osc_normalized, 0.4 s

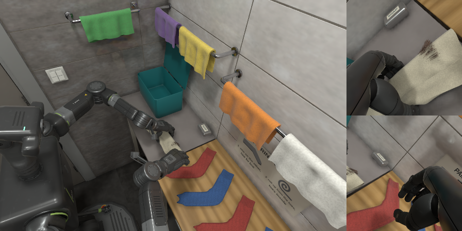R 516 -90 995, 32 13 -94, 88 33 35, 21, tips 15 29 124, 21 64 125, 4 65 125, -13 65 121, -28 67 109. L 564 149 856, 1 3 -100, -100 0 -1, 69, tips 15 -7 126, 21 -90 127, 4 -93 125, -12 -91 121, -27 -92 108. Base. Camera 310 -476 1755, 30 61 -73, 90 -44 0

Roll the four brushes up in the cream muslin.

[0.000, 0.000, 0.000, 0.000, 0.000, 0.000, 0.55, 0.000, 0.000, 0.000, 0.000, 0.000, 0.000, 0.000, 0.000, 0.000, 0.000, 0.000, 0.000, 0.000, 0.000, 0.000, 0.010, 0.001, 0.001, 0.000, 0.000, 0.000, -0.30, 0.006, -0.012, -0.001, 0.000, 0.007, 0.000, 0.000, 0.007, 0.000, 0.000, 0.006, 0.000, -0.004, 0.016, 0.001, 0.000, 0.000, 0.000]
